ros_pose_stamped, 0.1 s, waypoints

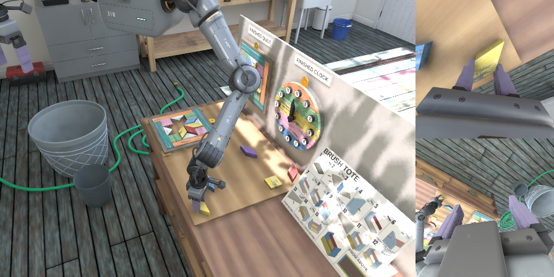R 529 -77 635, 0 0 -100, 0 -100 0, 94. L 334 402 42, 0 0 -100, 100 5 0, 39. Base. Camera 1057 757 1034, -71 -31 -63, -41 91 1
right_pose: {position: {x: 0.5288, y: -0.0769, z: 0.6349}, orientation: {x: -1.000, y: 0.000, z: 0.000, w: 0.000}}
right_gripper: {position: 0.0940}
left_pose: {position: {x: 0.3341, y: 0.4023, z: 0.0418}, orientation: {x: 0.689, y: 0.724, z: 0.001, w: 0.002}}
left_gripper: {position: 0.0392}
base: {forward: 0.0000, left: 0.0000, turn_left: 0.000}

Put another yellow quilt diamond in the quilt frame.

right_pose: {position: {x: 0.5289, y: -0.0769, z: 0.6342}, orientation: {x: -1.000, y: 0.000, z: 0.000, w: 0.000}}
left_pose: {position: {x: 0.3341, y: 0.4023, z: 0.0618}, orientation: {x: 0.689, y: 0.725, z: 0.000, w: -0.002}}
left_gripper: {position: 0.0282}
base: {forward: -0.0001, left: 0.0000, turn_left: 0.000}
